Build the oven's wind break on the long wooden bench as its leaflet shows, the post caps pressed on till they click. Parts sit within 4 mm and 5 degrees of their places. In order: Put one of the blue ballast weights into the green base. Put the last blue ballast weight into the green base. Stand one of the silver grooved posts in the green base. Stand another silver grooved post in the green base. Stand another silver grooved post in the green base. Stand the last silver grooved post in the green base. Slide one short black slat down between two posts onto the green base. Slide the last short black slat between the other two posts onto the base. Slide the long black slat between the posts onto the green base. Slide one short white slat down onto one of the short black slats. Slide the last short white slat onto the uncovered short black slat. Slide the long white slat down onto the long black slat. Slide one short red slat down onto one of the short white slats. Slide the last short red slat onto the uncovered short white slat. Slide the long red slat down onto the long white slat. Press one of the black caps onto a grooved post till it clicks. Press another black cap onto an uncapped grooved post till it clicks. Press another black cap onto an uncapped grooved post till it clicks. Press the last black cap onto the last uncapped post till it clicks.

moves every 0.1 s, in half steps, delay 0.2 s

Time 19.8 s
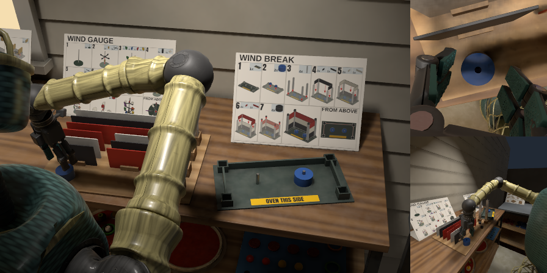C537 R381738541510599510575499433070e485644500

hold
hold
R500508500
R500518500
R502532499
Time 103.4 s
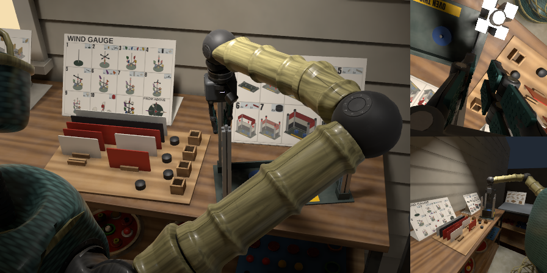C537 R498691528500600500401500484026e561623423

R426496554500466500500
R425522557500466500500
R418536562500466500500
R412542563500464500500
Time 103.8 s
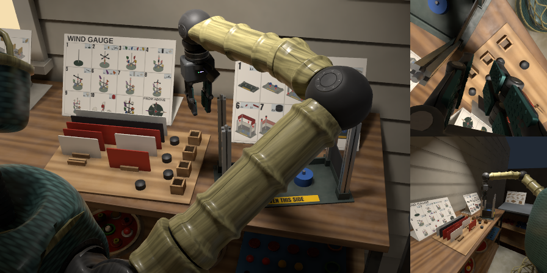C537 R485690538500600499407500463026e551621439

R412542563500464500500
R414544562503464501500
R413544565503464501500e447536586
R413544565501464502500
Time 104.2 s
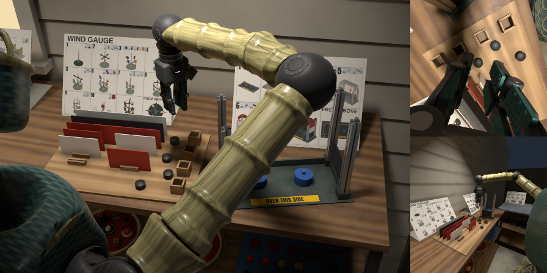C537 R466699552500600499420499439026e540625458

R413544565500464500500
R414544562502464499500
R414542562503464501500
R415542564503464501500
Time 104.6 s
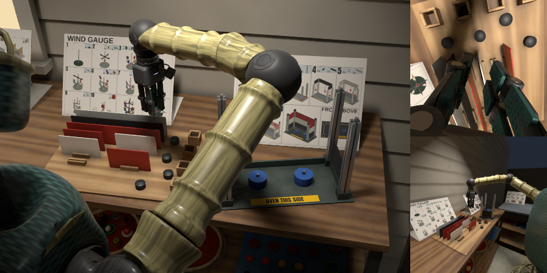C537 R448708565501600498439499420026e526633476

R415544564503464501500
R412544563503464501500
R416542561502466499500
R428540555502470499500
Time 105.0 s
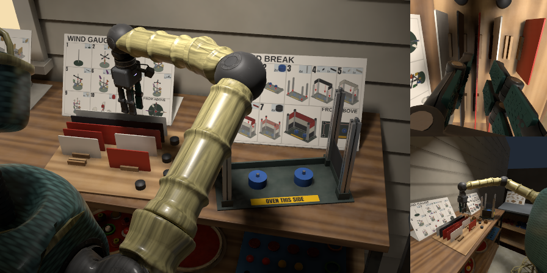C537 R427718581500600499466499406026e509642491

R442538543503474501500
R466534528503484501500
R487530513
R498518504
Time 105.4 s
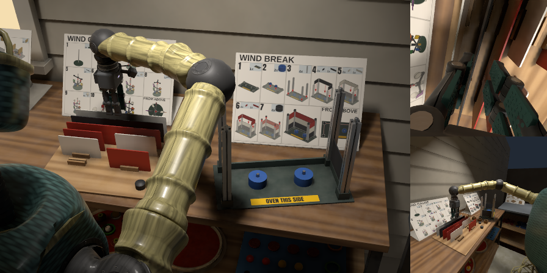C537 R416725588501600499481499402026e496650499

hold
hold
hold
hold
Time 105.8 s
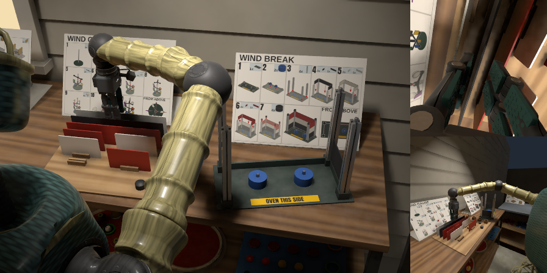C537 R416728589501600500481500402026e495652500

R503500501
hold
hold
hold
R500512500500500500495
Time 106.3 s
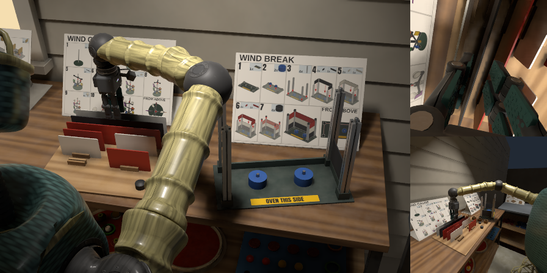C537 R416728589501600500481500402026e496652500

R499526498
R499538498
R500542500
R500538500
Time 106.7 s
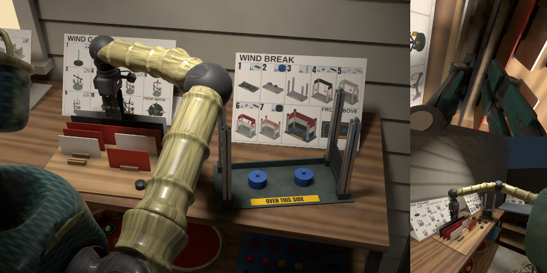C537 R416731589501600500481500402021e496654500

R500530500
R500516500
hold
hold
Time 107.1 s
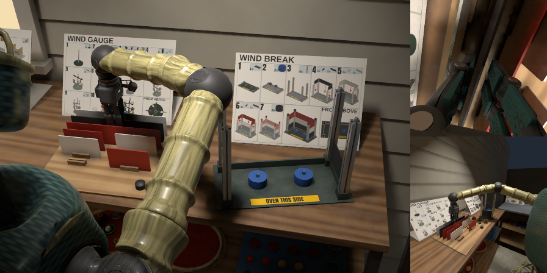C537 R416739589501600500481500402021e496657501

R500498500500500500479
hold
R500500500
hold
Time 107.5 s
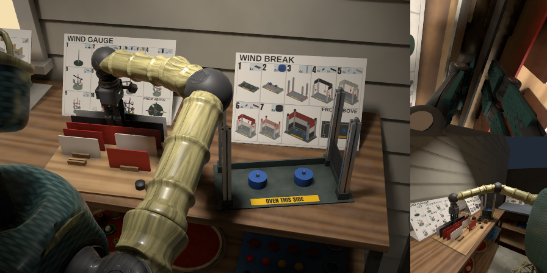C537 R416739589501600500481500402011e496657501

hold
hold
R500488500
R500472500
R505442497
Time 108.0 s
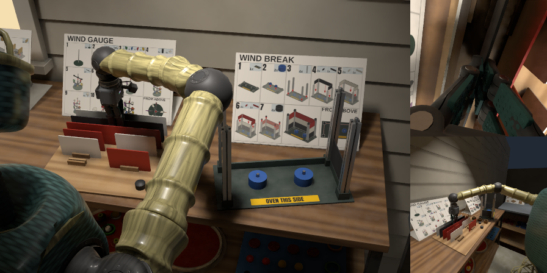C537 R417738589501600500481500402003e496657501

R517422493
R548424485500498500500
R577442475498494501500
R595456470498494501500
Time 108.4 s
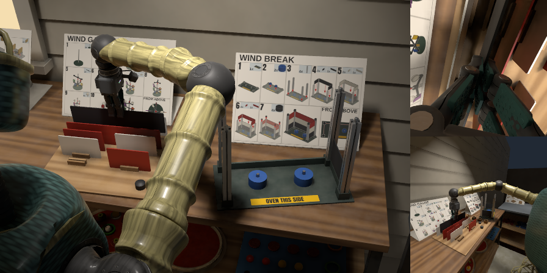C537 R421725587501600500481500402003e500650498

R602462468498496501500
R599462468499496498500
R599460468499496498500
R597456469499494498500
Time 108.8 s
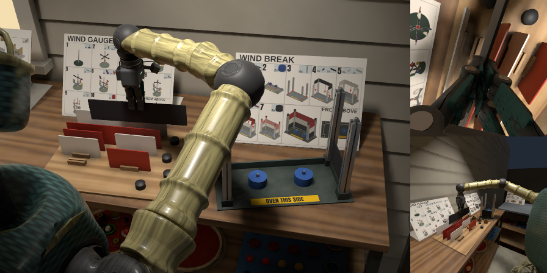C537 R442716581500600500485500401003e517645488

R597452469498494501500
R594450468498494501500
R593448470499494498500
R594446471499494498500
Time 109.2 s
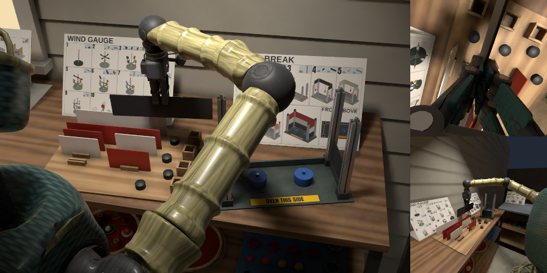C537 R465705573500600499490499401003e532641476

R592446472
R594448471500496500500
R593448470500494500500
R593446470499494498500
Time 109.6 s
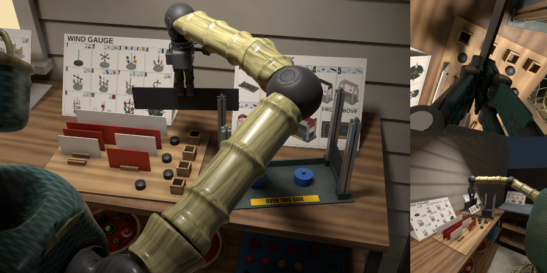C537 R483695568500600499493499400003e543637464

R591446471499496498500
R592446472499496498500
R594448471500496500500
R594448471500494500500
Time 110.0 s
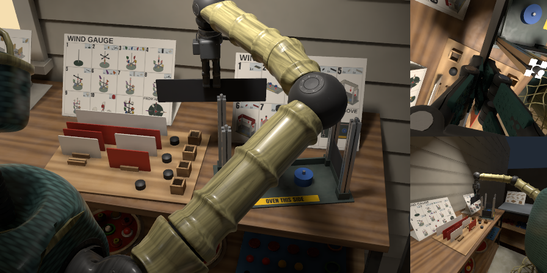C537 R505683561501600499497499400003e552635452

R593446470499494498500
R591446471499496498500
R589448472499496498500
R591448471499494498500
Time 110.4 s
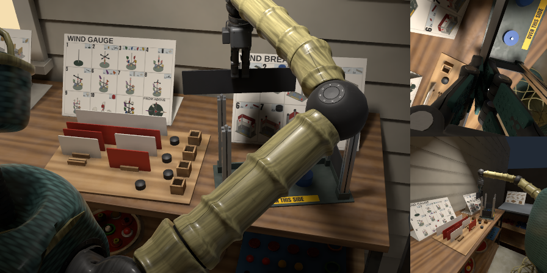C537 R525672554500600499501499400003e558633441

R592450472
R582472475500496500500
R568498479
R540518488499498498500
